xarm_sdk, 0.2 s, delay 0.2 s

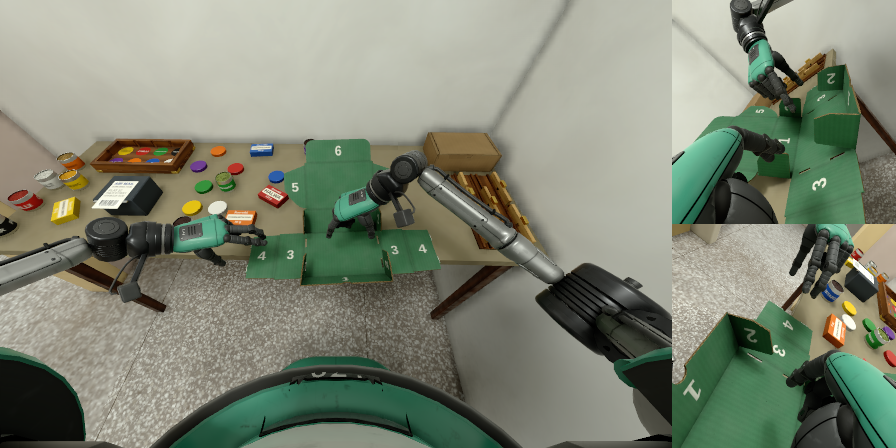R 420 -34 886, -2 -3 -100, 4 100 -3, 62, tips 15 -6 124, 15 99 125, 6 44 74, -10 40 66, -21 40 60. L 374 223 885, 20 -34 -92, -31 87 -39, 96, tips 16 12 123, 23 -106 124, 6 -106 125, -10 -40 66, -21 -39 59. Base. Head 0 49. Camera 108 0 1345, 60 0 -80, 0 -100 0
right.set_servo_cartesian([420.5, -34.2, 886.0, -178.1, -0.9, 177.9])
right.set_gripper_position(551)
right.move_thumb(14.6, -5.9, 124.5)
right.move_index(14.9, 99.0, 125.5)
right.move_middle(6.4, 43.6, 73.9)
right.move_ring(-9.6, 40.1, 66.1)
right.move_little(-21.1, 39.5, 59.5)
left.set_servo_cartesian([374.1, 223.2, 884.8, -156.8, 4.1, -158.8])
left.set_gripper_position(850)
left.move_thumb(15.5, 12.3, 123.0)
left.move_index(23.3, -106.3, 124.1)
left.move_middle(6.3, -106.4, 124.9)
left.move_ring(-9.8, -39.9, 65.9)
left.move_little(-21.1, -39.3, 59.2)
base.move(0.0, 0.0, 0.0)
head.move(0.0, 48.9)

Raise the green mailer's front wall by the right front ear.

right.set_servo_cartesian([422.4, -33.6, 829.2, -178.1, -0.9, 177.9])
right.set_gripper_position(628)
right.move_thumb(14.7, -11.9, 122.5)
right.move_index(14.9, 106.0, 123.5)
right.move_middle(6.4, 43.6, 73.4)
right.move_ring(-9.7, 40.2, 65.5)
right.move_little(-20.9, 39.6, 59.6)
left.set_servo_cartesian([374.2, 223.3, 884.9, -156.8, 4.1, -158.8])
left.move_thumb(15.6, 12.6, 123.1)
left.move_index(23.4, -106.3, 124.2)
left.move_middle(6.3, -106.6, 124.9)
left.move_ring(-9.8, -39.8, 65.8)
left.move_little(-20.8, -39.3, 59.3)
head.move(-0.2, 48.9)
